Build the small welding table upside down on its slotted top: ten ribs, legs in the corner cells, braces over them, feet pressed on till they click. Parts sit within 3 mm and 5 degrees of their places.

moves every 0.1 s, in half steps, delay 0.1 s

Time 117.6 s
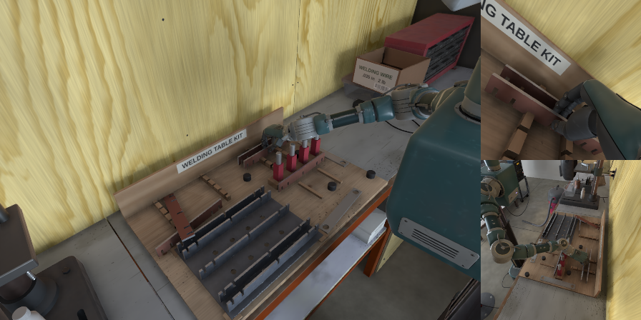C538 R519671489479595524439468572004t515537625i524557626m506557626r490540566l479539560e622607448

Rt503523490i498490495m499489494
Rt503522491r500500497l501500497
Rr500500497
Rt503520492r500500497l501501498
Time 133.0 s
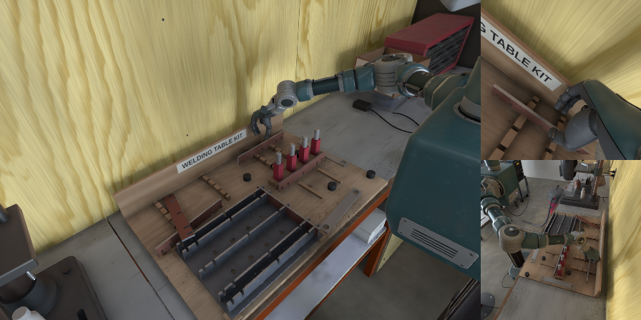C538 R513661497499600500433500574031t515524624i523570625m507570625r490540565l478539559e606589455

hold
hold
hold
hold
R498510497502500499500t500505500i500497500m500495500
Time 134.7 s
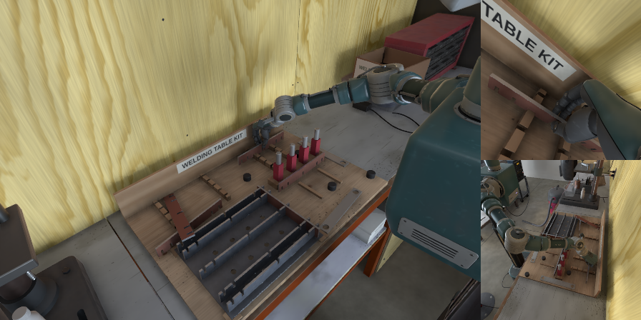C538 R512671497499600501435499576005t515536625i523557625m507554626r490540565l478539559e604594453

Ri500495500
Rt500505499i500499500m499498500
Rt501514496i499496498m499494498r500500499l501500499
Rt502521492i498492495m499491495r500500497l501500497
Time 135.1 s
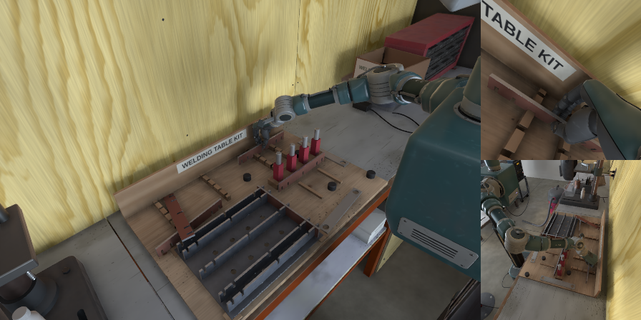C538 R512671497499600501435499576004t515535625i524554626m506555625r490540565l478539559e604594453

Rt502522491i497490495m499490494
Ri497489495m499489494r500500497l501500497
Ri498489496r500500497
Rl500500498
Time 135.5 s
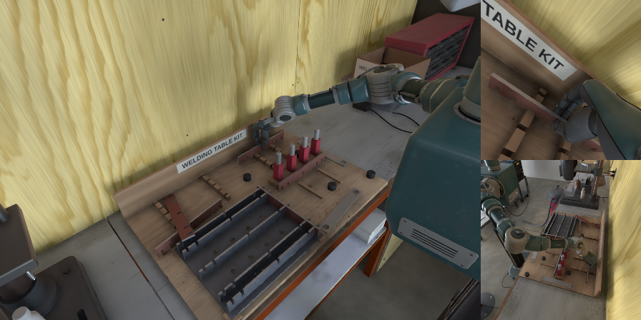C538 R513671497500600501435499576001t515538624i523554625m505554625r491540562l479539556e604594453

Rr499500497l500500498
hold
Rr500501497l500501498
R499496496
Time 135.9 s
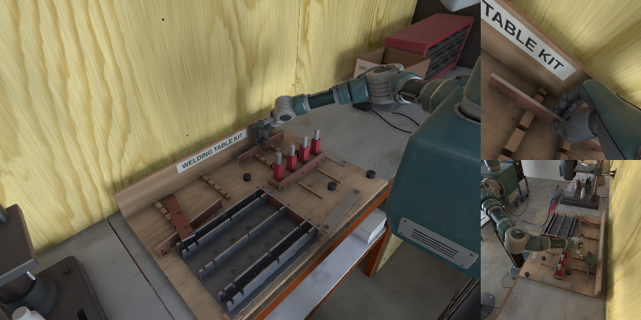C538 R513671497499600501435499576001t515538624i524553625m505554625r490540559l479539553e604594453

hold
Rr499501499l500501499
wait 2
Rr500501499l501499502
hold
Rl501499502
Rl501499501
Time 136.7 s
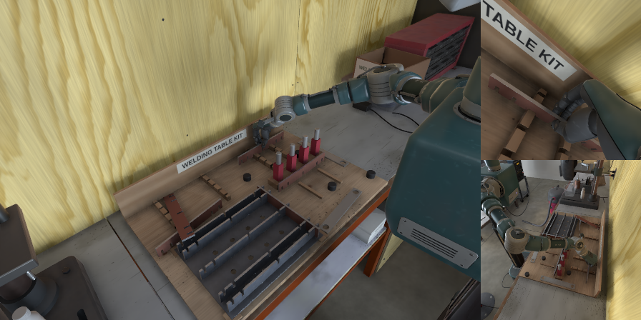C538 R512671497499600501435499576001t515538624i524554625m505554625r490542556l479538554e604594453

Rl501498501
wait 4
R501474497
R501450497
R499428496500496500500e513464508
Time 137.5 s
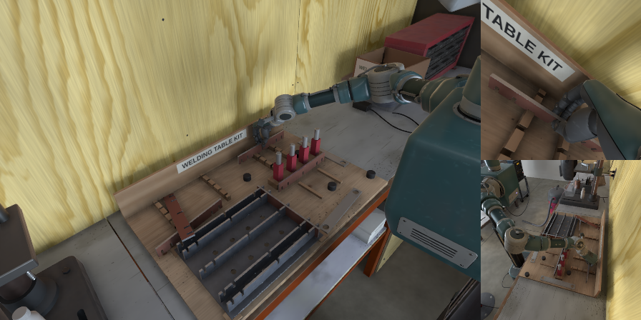C538 R512669497500600501435499576001t515538624i524554625m505554625r490542556l479538554e604593454

R501418490500488500500e514460510
R501414480500478500500e523458509
R502420463501468502500
R504432445501464502500
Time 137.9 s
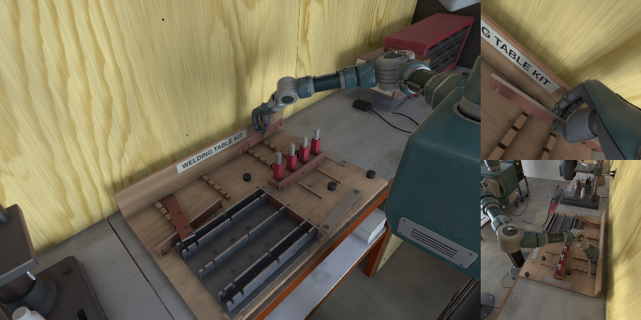C538 R513652494499600501426499568001t515538624i524554625m505554625r490542556l479538554e609585455

R506444429500464500500
R503460418500464500500
R503472414499464503500
R506482412498464501500
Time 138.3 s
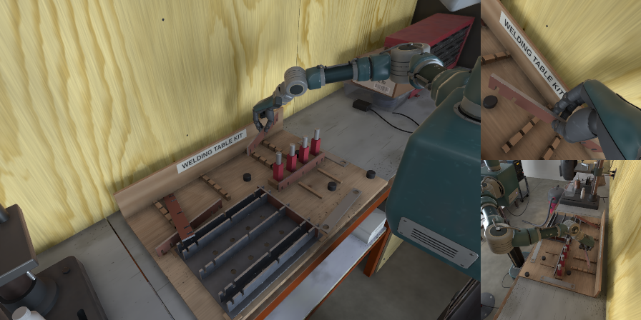C538 R514643479498600502411497545001t515538624i524554625m505554625r490542556l479538554e617580456

R508488411500464500500e521494498
R505492410500464500500e516492499
R505492410498466501500e509496499
R505492410498464501500e509500499
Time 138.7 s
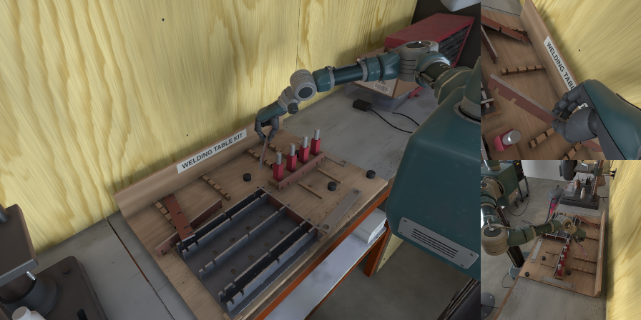C538 R515641461497600502402497520001t515538624i524554625m505554625r490542556l479538554e622579456

R507494409499464503500e509500499
R507494409499464503500
R507494409500464500500
R505496410500464500500
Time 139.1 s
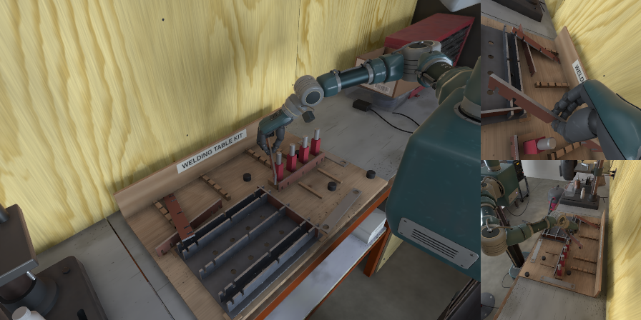C538 R517640440495600500401496490001t515538624i524554625m505554625r490542556l479538554e623579456

R505496410498464501500
R505500410498466501500
R505506410498466501500e479506502
R506516412500464500500e475508502
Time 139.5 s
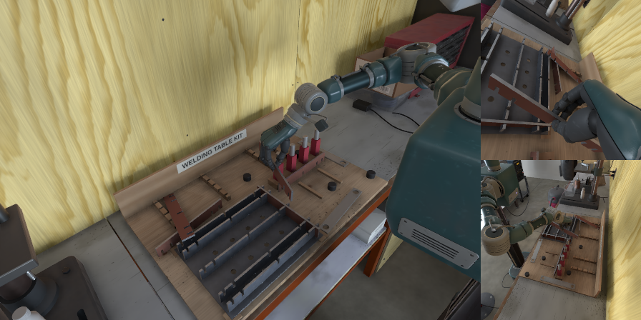C538 R518641423495600499405495468001t515538624i524554625m505554625r490542556l479538554e621580456

R506528419500464500500e471518500
R503546433498466501500e470526498
R505558449498468501500e471532496
R502552470498474501500e478528496
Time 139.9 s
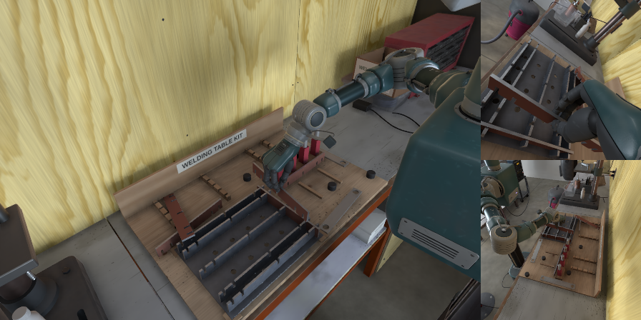C538 R519651407495600497419494442001t515538624i524554625m505554625r490542556l479538554e613586455

R502538484498480501500e488522496
R500518493e493512497
Re497502499
R501496497
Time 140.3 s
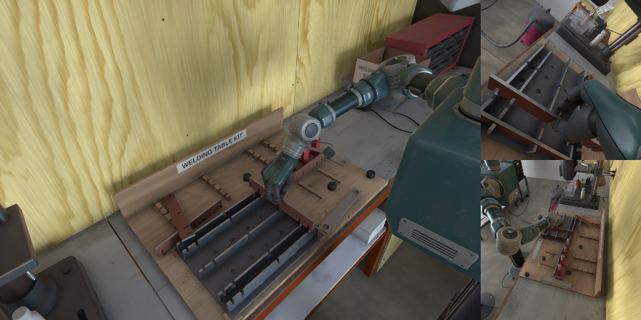C538 R519657405495600496424493435001t515538624i524553625m505554625r490542556l479538554e611589455

hold
hold
hold
R501498497
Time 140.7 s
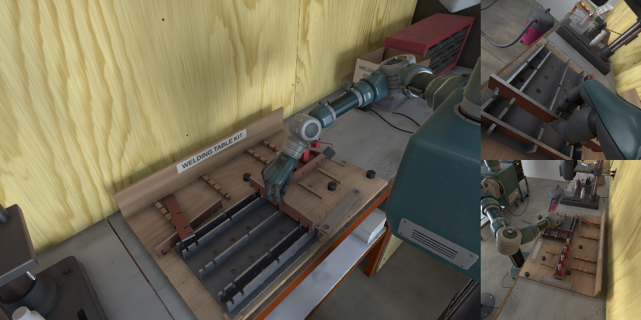C538 R519657405495600496424493435001t515538624i524554625m505554625r490542556l479538554e611589455

hold
R501498497
hold
hold
hold
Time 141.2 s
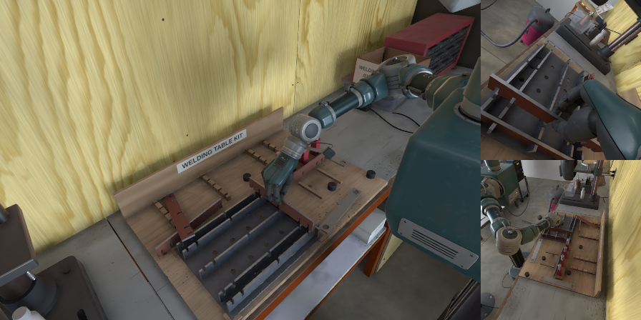C538 R519657405495600496424493435001t515538624i524554625m505554625r490542556l479538554e611589455

R498500494503494498500
R496504493503490498500
R494506492503490498500
R494506492503492498500
